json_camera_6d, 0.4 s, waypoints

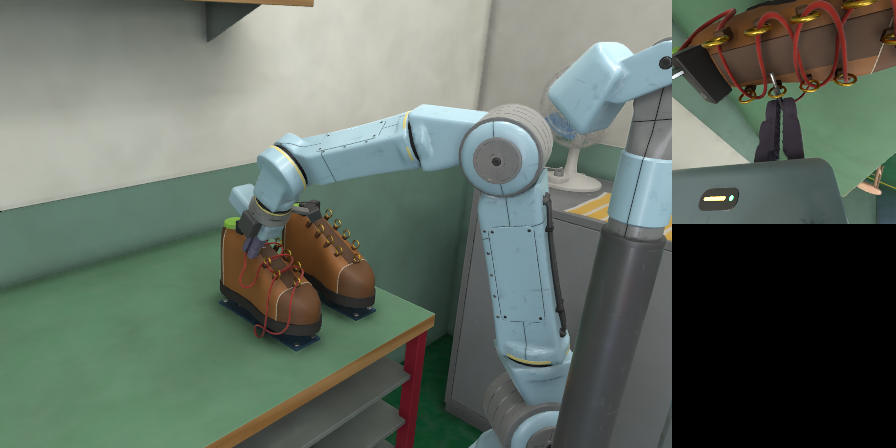R -146 44 989, -39 68 62, 61 69 -38, 5. Base. Camera 563, 5 -93 -36
{"arm": {"position": [-0.146, 0.044, 0.989], "rotation": [0.690, -0.228, 0.687, 0.611, 0.692, -0.385], "gripper": 0.005}, "base": [0.000, 0.000, 0.000]}

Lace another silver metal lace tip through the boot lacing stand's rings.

{"arm": {"position": [-0.144, 0.044, 0.992], "rotation": [0.690, -0.227, 0.688, 0.611, 0.692, -0.385], "gripper": 0.000}, "base": [0.000, 0.000, 0.000]}
